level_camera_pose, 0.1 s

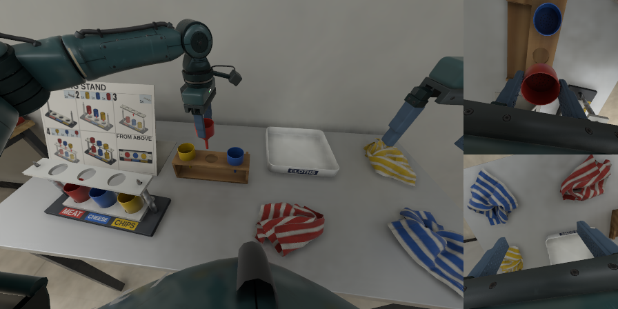R 332 183 232, 0 100 0, -100 0 10, 110. L -75 277 412, 1 100 0, -19 0 -98, 53. Base. Head 6 43. Camera 477, 0 68 73, 100 0 0
R583546308500600500400500510110 L481569353501600500481500402053 B500500500 E500500

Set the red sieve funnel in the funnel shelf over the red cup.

L473564350501600500481500402051
